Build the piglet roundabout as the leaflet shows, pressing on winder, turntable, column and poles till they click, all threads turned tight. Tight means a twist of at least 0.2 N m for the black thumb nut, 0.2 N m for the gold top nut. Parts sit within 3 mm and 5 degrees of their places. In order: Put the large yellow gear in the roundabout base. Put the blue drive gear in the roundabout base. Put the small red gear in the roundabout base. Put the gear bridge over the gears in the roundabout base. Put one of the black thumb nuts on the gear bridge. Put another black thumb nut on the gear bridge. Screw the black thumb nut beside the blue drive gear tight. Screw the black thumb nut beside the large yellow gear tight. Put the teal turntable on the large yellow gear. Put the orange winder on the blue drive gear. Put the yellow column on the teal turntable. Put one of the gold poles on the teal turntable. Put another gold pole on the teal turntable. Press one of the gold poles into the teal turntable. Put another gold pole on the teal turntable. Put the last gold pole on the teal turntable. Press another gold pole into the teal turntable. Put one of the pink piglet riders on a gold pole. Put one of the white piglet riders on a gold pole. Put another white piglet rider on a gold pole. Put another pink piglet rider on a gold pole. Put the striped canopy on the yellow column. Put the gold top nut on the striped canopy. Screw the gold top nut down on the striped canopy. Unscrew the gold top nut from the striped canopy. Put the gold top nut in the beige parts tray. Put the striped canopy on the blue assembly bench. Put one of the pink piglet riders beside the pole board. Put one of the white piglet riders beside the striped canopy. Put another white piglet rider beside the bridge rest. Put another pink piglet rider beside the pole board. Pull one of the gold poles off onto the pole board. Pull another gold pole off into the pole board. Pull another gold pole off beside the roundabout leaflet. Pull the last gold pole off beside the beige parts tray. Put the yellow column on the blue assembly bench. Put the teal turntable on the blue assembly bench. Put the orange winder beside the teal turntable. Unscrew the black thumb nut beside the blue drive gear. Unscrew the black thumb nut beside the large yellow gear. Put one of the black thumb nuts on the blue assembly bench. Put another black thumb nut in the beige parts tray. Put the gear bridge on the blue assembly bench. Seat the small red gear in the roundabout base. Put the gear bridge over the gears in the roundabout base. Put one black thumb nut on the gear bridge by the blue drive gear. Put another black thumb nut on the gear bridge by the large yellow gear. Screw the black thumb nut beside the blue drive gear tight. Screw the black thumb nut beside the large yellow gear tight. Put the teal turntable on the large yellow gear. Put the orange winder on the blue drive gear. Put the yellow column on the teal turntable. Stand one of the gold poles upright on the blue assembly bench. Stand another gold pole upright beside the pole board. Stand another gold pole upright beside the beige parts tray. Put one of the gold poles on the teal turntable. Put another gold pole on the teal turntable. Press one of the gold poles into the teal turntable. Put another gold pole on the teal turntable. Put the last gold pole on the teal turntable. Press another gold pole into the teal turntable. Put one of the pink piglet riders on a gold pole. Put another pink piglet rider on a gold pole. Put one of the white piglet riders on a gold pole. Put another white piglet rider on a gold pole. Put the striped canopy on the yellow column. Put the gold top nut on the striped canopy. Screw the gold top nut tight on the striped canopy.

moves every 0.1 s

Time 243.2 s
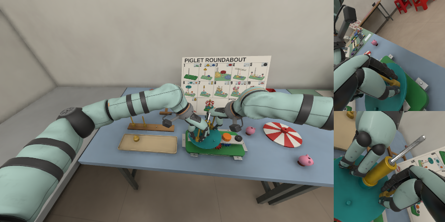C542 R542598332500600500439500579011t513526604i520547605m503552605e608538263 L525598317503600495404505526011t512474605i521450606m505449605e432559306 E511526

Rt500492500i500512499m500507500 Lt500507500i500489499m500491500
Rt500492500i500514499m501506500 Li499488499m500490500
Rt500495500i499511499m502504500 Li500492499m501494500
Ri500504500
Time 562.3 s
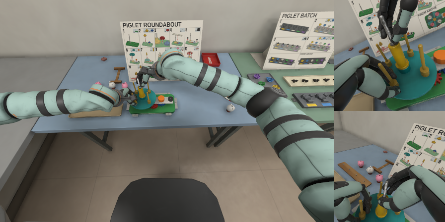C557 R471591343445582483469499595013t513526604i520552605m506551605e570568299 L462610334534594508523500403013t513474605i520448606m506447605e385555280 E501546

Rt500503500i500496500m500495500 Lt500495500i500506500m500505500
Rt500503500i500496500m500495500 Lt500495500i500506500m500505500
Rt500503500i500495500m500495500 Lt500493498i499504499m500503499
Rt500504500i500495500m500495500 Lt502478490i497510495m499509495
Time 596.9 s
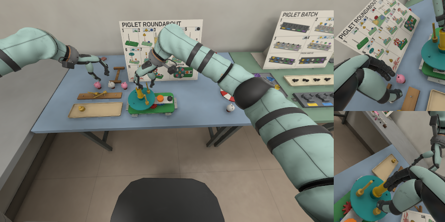C557 R477591340498600500401498490027t512519604i519558605m508560605e557561301 L429589353512599492448500415028t513481604i520440605m506440605e377540271 E501546

R495501501t500501501i498504501m505505501
R495500500
R495500499i499504501m504506501
R496500499m503506501 L499499498
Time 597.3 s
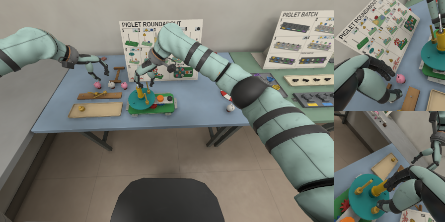C557 R477592342498600499401498490027t512520605i519559606m508559606e555560301 L429589353512599492448500415028t513481604i520440605m506440605e377540271 E501546

R496500499
Ri500503500m502506501
hold
Ri500504499m501506500
hold
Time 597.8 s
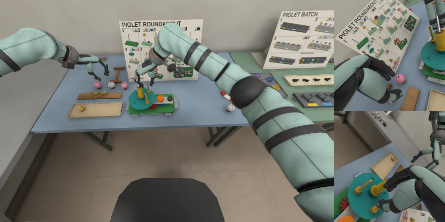C557 R477592343499600499401499490026t512520605i519558605m507559606e555560301 L429589352512599492448500415028t513481604i520440605m506440605e377540270 E501546

Rm501505500
Rm497493500
Ri500502500m497490501
Ri500499500m498492502
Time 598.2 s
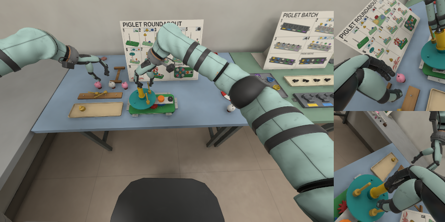C557 R477592343499600499401499489026t512520605i519562605m504556606e555560301 L429589353512599493448500415028t513481604i520440605m506440605e378540271 E501546

R502499499i500501500m499494500
Rm499494499
Rm499494499
Rm499495500
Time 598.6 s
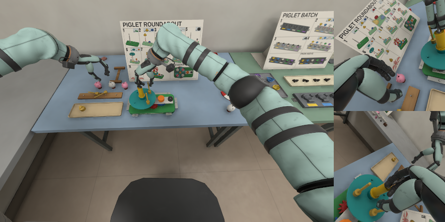C557 R477592343500600499401499489023t512520605i519563605m502549606e554560301 L429589353512599493448500415028t513481604i520440605m506440605e378540271 E501546

Rm500495500
Rm500495499
Rm500494499
Rm500495499
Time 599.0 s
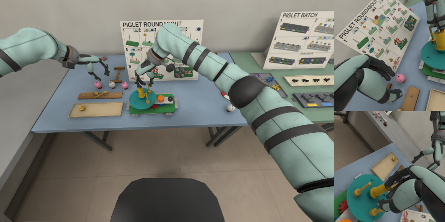C557 R477592343500600499401500489020t512520605i519563605m502543606e555560301 L429589353512599493448500415028t513481604i520440605m506440605e378540271 E501546

hold
hold
R502498497
R502497496
